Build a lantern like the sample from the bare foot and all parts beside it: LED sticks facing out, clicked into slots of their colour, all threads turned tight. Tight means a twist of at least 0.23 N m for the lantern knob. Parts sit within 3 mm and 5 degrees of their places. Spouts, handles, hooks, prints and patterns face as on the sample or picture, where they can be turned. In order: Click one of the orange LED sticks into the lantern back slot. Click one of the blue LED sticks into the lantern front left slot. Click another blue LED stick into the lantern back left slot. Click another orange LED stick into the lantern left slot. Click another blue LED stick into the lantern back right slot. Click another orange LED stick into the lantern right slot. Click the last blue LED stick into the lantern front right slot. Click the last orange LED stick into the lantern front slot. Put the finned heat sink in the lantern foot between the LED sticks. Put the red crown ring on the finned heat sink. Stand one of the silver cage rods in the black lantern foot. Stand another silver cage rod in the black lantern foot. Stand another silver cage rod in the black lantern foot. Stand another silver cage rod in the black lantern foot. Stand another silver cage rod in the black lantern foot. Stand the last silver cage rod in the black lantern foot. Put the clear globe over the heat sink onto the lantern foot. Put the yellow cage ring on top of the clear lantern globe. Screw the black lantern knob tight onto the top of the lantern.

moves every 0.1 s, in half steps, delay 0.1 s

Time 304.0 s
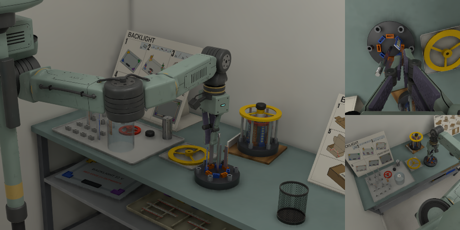C522 R532676644500600500443500582003e473620576

R500520500
R500520500
R500520500
R500522500
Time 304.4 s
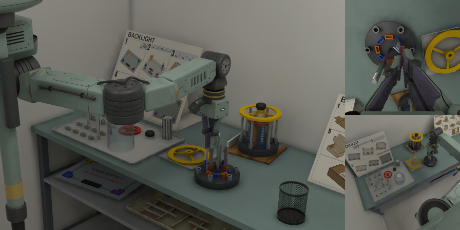C522 R532679644500600500443500582003e473621576

R500520500
R500518500
R500512500
R500506500
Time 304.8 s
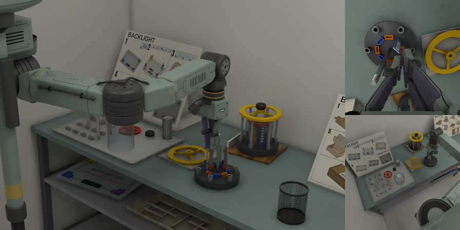C522 R532679644500600500443500582003e473622576

R500502500
R500496500
hold
hold
R500500500
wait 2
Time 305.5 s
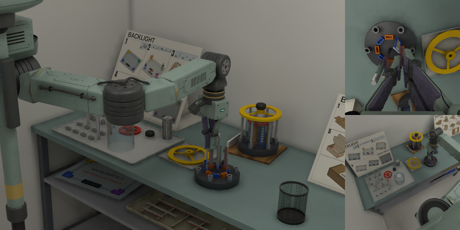C522 R532679644500600500443500582003e473621576

hold
R500500500500500500510
R500500500500500500503
R500494500
R500480500
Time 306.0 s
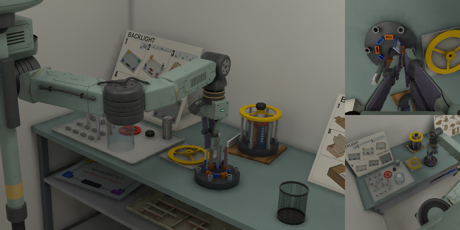C522 R532679644500600500443500582008e473621576

R492466507500502500500
R474456521
R451456541500508500500
R426472563500520500500
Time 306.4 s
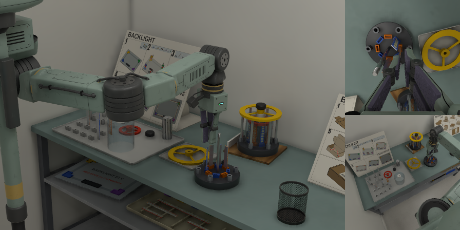C522 R527670648500600500445500583008e473617576

R406490578500532500500
R397500583500538500500
R396500584501542502500
R398502585501544502500
